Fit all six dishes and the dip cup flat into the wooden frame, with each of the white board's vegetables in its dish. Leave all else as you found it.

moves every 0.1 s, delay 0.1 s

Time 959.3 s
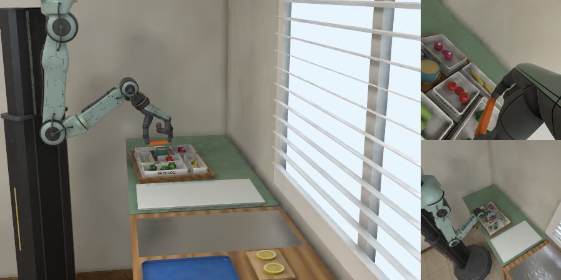C515 R444649830500600499592500539051t519508648i520603650m508552580r486550571e345633793

R492500540501503500500
R491500540501502500500
R490500541501502500500
R489500542501503500500
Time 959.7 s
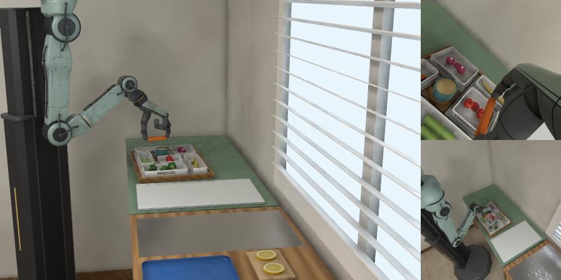C515 R440649848500600500594500535051t519508648i520603650m508552580r486550571e350634791

R489500544501503500500
R488500546500503500500
R488500549500503501500
R487501553501504501500
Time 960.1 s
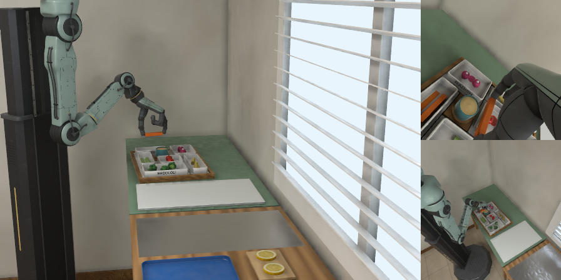C515 R434649869500600499596500530051t519508648i520603650m508552580r486550571e359634798

R485503557501504500500
R486513550501503500500
R490528536501502500500
R495539520
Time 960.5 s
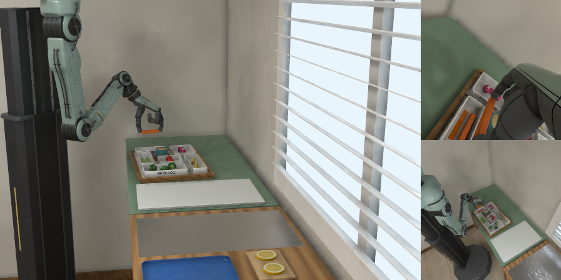C515 R428656890501600499597500524051t519508648i520603650m508552580r486550571e365634808

R499543506
R500542499501500501500
R500536498
R501525498
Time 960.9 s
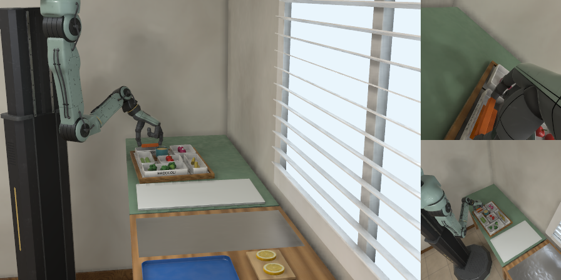C515 R427674892500600500597500524051t519508648i520603650m508552580r486550571e363634805

R501511499
hold
hold
hold
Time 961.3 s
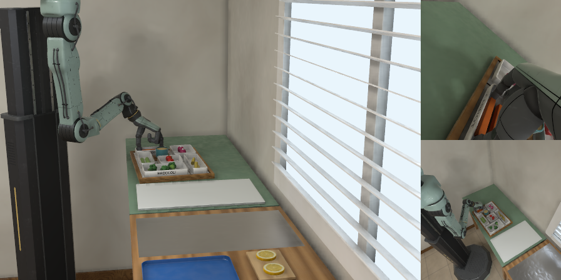C515 R428677892500600500597500524051t519508648i520603650m508552580r486550571e363634804

hold
Rt500503500i500497500
R500501500t500501500i500499500
Rt500499500i500501500
hold
Rt500499500i500501500
Rt500498500i500501500
R500497500t500495500i500506500
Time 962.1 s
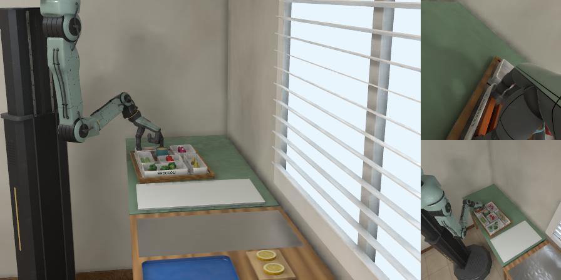C515 R428677892500600500597500524054t519506648i519605650m508552580r486550571e362634804

R500491500t500492500i500508500m500500504r500499504
R500478500t500492500i500508500m500500507r500499506
R500465500t500495500m500500507r500499506
R500450500m500500505r501499505
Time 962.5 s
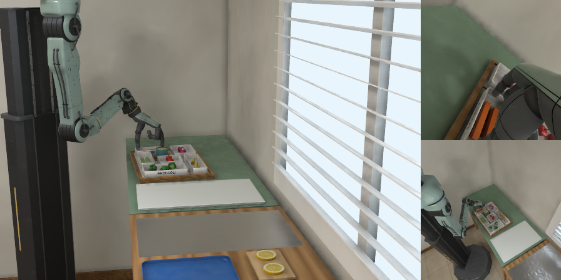C515 R428668892500600501597500524066t519498648i519614650m508552586r486549576e363634806

R500441500
R500448500499500500500m500500502
R500462500r500500501
R500480500
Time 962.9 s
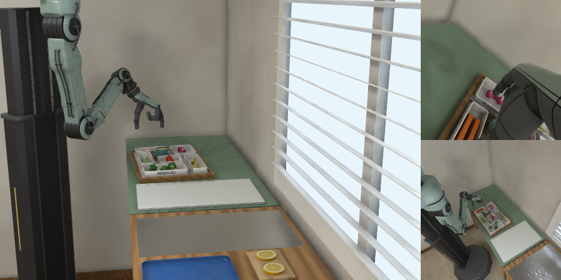C515 R428646892500600500597500524067t519497648i519614650m508552589r487548579e367633814

hold
hold
hold
hold
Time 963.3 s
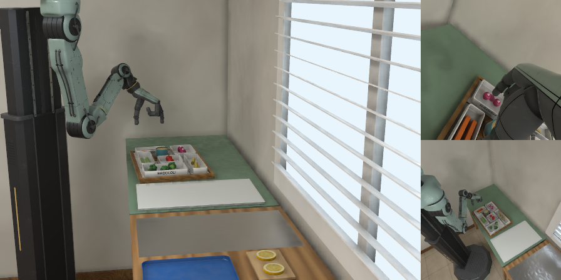C515 R428644892500600500597500524067t519497648i519614650m508552590r487548580e368632815

hold
hold
hold
hold
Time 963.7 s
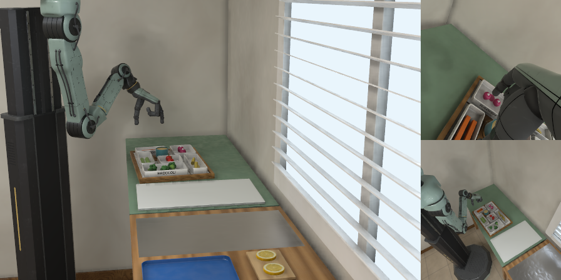C515 R428644892500600500597500524067t519497648i519614650m508552590r487548580e368632815

hold
hold
hold
hold
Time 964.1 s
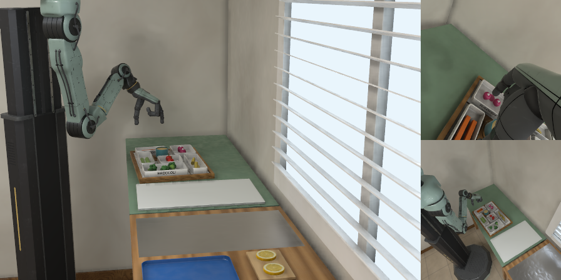C515 R428644892500600500597500524067t519497648i519614650m508552590r487548580e368632815

done
